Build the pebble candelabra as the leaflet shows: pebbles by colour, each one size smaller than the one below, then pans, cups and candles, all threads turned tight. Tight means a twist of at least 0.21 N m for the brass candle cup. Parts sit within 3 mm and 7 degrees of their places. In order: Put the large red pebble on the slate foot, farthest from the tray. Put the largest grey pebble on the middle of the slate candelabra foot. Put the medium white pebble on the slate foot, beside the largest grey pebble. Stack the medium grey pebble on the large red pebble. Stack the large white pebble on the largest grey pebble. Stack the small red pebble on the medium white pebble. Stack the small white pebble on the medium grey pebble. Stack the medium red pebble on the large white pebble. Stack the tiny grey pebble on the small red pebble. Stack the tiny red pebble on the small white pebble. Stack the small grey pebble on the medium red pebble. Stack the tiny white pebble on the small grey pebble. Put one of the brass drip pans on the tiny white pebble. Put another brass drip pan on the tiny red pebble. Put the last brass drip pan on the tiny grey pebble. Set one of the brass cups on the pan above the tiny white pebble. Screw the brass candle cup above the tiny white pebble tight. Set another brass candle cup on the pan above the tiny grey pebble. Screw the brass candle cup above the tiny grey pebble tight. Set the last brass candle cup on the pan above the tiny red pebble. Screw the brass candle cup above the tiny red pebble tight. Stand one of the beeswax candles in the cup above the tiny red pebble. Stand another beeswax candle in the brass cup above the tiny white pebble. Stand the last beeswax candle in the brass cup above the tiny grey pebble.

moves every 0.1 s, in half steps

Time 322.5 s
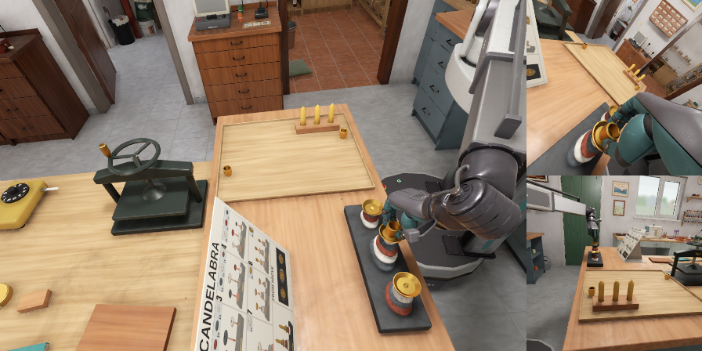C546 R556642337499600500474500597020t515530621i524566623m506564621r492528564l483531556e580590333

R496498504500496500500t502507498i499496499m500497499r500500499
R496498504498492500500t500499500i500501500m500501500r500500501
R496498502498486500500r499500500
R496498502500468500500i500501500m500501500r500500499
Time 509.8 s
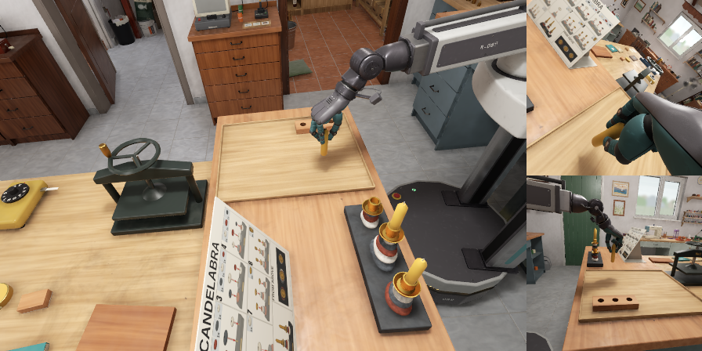C546 R530642418500600500405500469012t515533622i523560622m506561623r492528564l483531556e580589432

R521480401498514500500t500518493i499493498
R529480403500516500500
R535480408500516500500
R541480406498514500500t501520492i498492498m499488495
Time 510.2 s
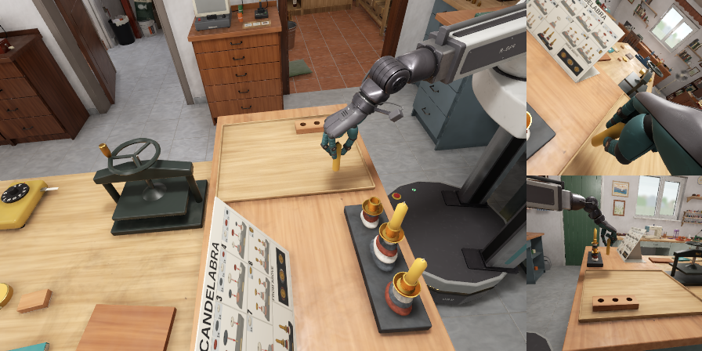C546 R536637394500600501402500481012t515533622i524560622m507561624r492528564l483531556e586586413

R543480408498514500500t502523490i498490497m499486493
R543482410498514500500t502524490
R540482414498514500500t502522491
R532486429498510500500m499487494
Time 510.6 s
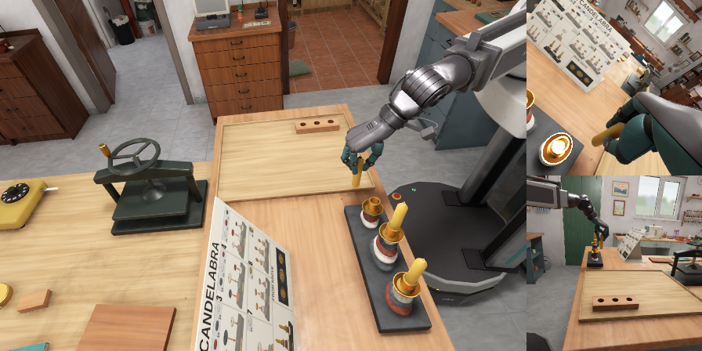C546 R546633375499600500400499492012t515533622i523560622m506561623r492528564l483531556e594583395

R523490449500508498500t502524489i498490497m499486494
R513496471t502525489i498489497
R505502488m500485493
R500506498498500500500t501521491i498490497m500487494
